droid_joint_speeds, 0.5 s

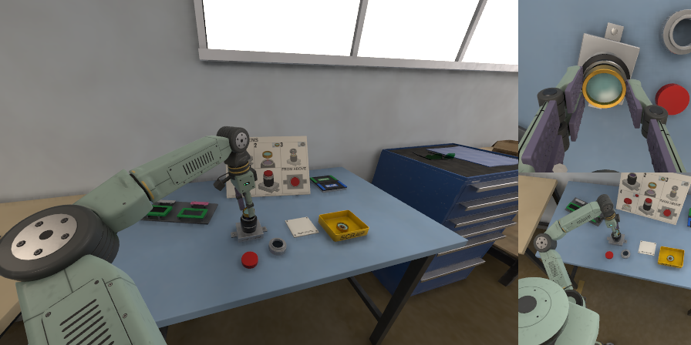R joints -51 112 76 94 63 93 -158, 734 -35 113, 5 -14 -99, -94 -35 0, 40. Torso joints 572. Base. Camera 247 -12 474, 90 -11 -42, -13 -99 0

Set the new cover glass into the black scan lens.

[0.00, -0.01, 0.01, 0.02, 0.01, -0.02, -0.01, 0.75, 0.000, 0.000, 0.000, 0.000]
